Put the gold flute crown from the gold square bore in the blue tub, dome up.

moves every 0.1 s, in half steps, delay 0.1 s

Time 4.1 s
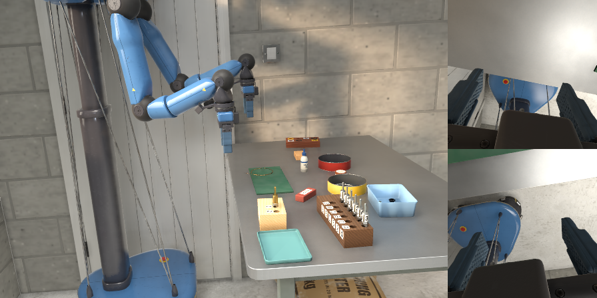C516 R497598599500600500507500400094e426563625 L524591712500600500507500400094e449554728

hold
B501500499
B505499498
B510498496
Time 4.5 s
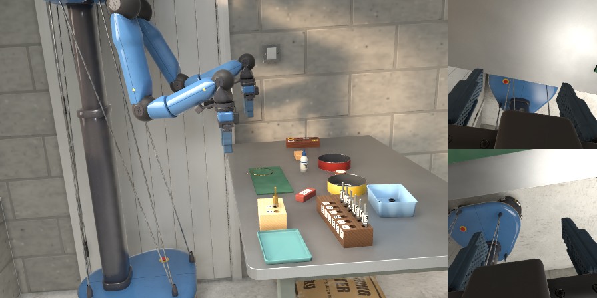C516 R497598599500600500506500400094e426563625 L524591712500600500506500400094e449554728

B515497494
B520496492
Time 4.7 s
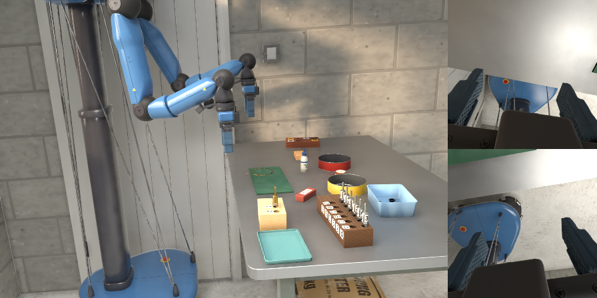C516 R498598598500600500506500400094e427563624 L526591711500600500506500400094e451554727

B524496490
B527495488
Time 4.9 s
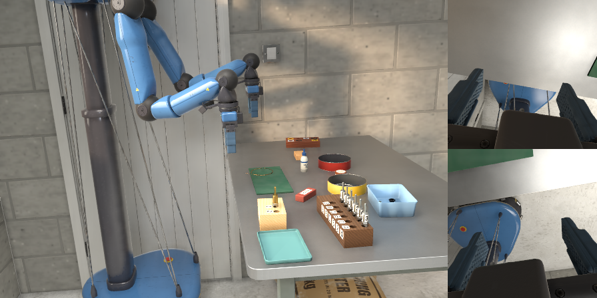C516 R502598596500600500505500400094e431563624 L531591709500600500505500400094e456554726

B530494487
B532494486
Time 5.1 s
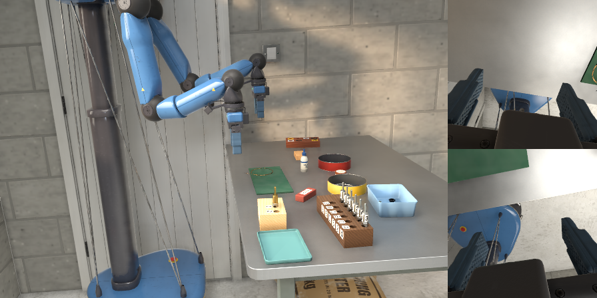C516 R507598593500600500503500400094e436563622 L537591706500600500503500400094e463554724

B534494485
B536493484
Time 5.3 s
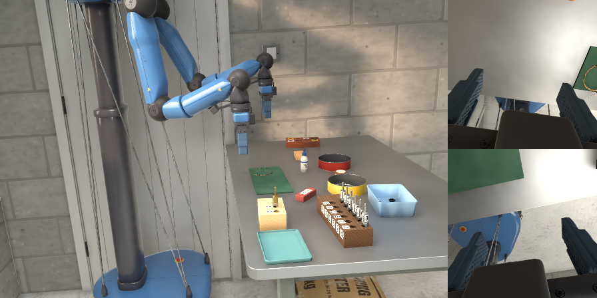C516 R512598590500600500501500400094e442563620 L545591702500600500501500400094e471554722

B536493484
B535493485
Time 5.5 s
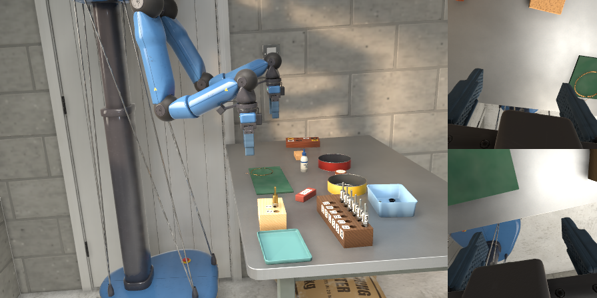C516 R517598586500600500498500400094e448563618 L553591697500600500498500400094e480554719

B534493485
B533494486
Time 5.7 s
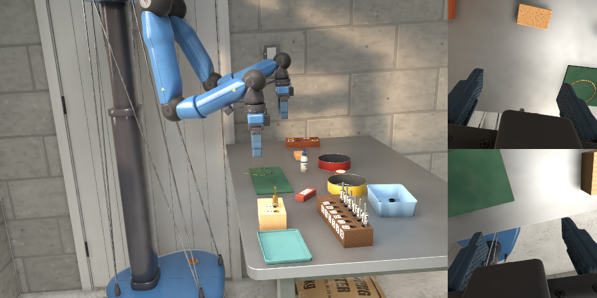C516 R523598582500600500496500400094e455563616 L562591693500600500496500400094e488554716

B531494487
B528495488
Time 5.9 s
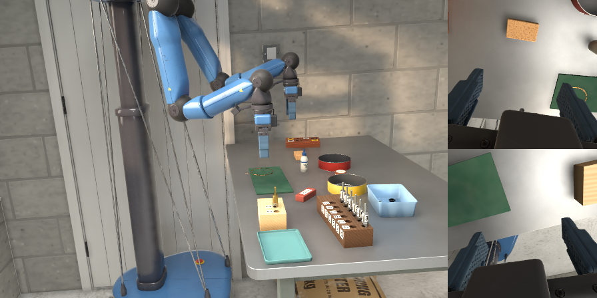C516 R529598578500600500494500400094e461563614 L570591688500600500494500400094e497554713

B524495489
B520496491
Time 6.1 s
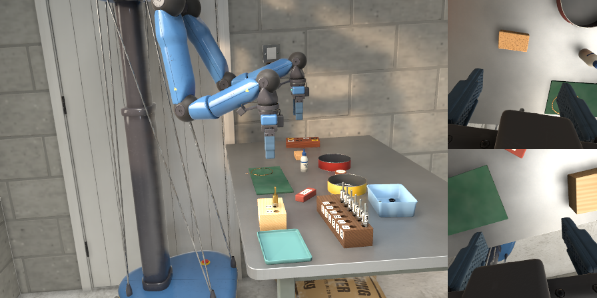C516 R533598575500600500492500400094e466563612 L576591684500600500492500400094e504554710

B516497493
B511499495
